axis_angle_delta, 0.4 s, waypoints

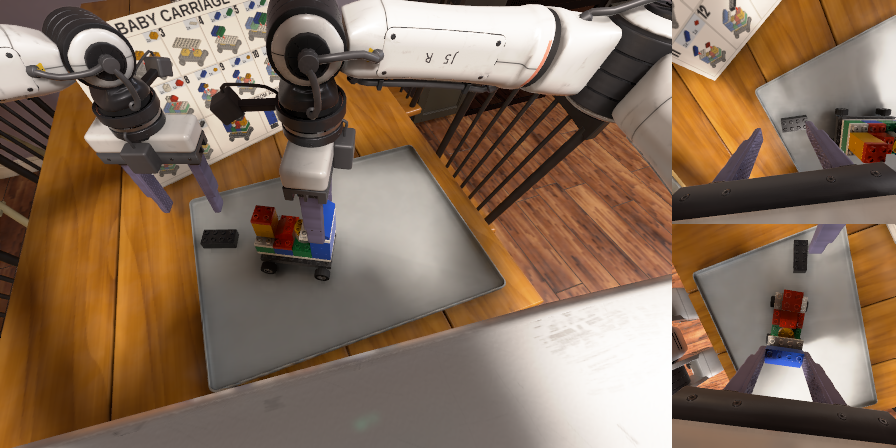R 401 -58 905, 0 0 -100, 93 -37 0, 62. L 506 147 867, 0 0 -100, -23 -97 0, 76. Base. Head -14 57. Camera 138 -17 1289, 53 -13 -84, -24 -97 0

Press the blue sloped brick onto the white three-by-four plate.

right position: -0.1 0.0 -1.2; rotation: 0.38 0.92 -0.02 0.5; gripper: 5.3
left position: 0.0 0.0 0.0
base: 0.0 0.0 0.0
